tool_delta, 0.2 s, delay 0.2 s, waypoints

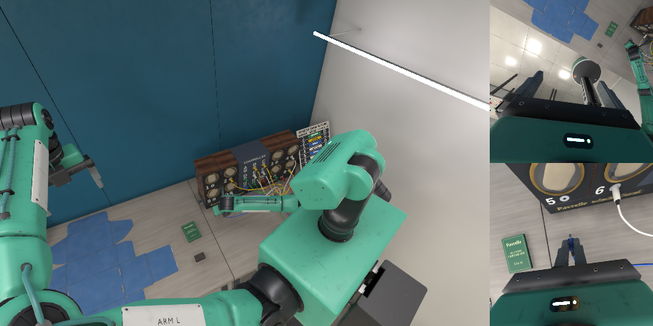R -115 1194 846, -21 87 45, 90 -1 44, 11. L -400 503 396, 0 100 0, 71 0 70, 110. Base. Camera 1283, 1 70 71, 100 -1 0

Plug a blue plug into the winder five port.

R529498526499500503489 L500501500500500500500
